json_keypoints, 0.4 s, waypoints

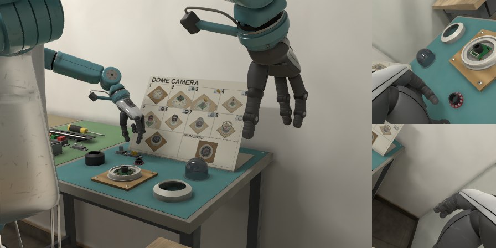R 313 -472 274, 0 0 -100, 100 0 0, 96, tips 15 -12 123, 21 106 124, 4 106 125. L 530 185 73, 0 -1 -100, -24 97 -1, 18, tips 15 -24 124, 15 -70 125, 6 -44 74. Base. Camera -136 -744 392, 68 69 -23, 71 -70 1
{"right": {"points": [313.3, -472.6, 394.3, 255.4, -472.5, 274.2, 371.4, -472.5, 274.3], "thumb": [15.0, -12.0, 123.1], "index": [21.2, 105.6, 124.3], "middle": [4.0, 106.3, 125.3]}, "left": {"points": [530.0, 185.7, 192.9, 525.3, 202.8, 72.7, 534.4, 166.2, 73.1], "thumb": [15.3, -24.2, 124.0], "index": [15.5, -70.3, 125.3], "middle": [6.4, -43.7, 73.9]}, "base": [0.0, 0.0, 0.000]}

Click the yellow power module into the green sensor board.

{"right": {"points": [313.3, -472.8, 394.1, 255.4, -472.7, 274.1, 371.4, -472.6, 274.1]}, "left": {"points": [553.0, 208.8, 164.9, 548.7, 227.1, 44.9, 557.9, 190.3, 44.9], "thumb": [15.4, -24.1, 124.1], "index": [15.4, -70.1, 125.2], "middle": [5.7, -43.2, 73.9]}, "base": [-0.2, 0.1, 0.000]}
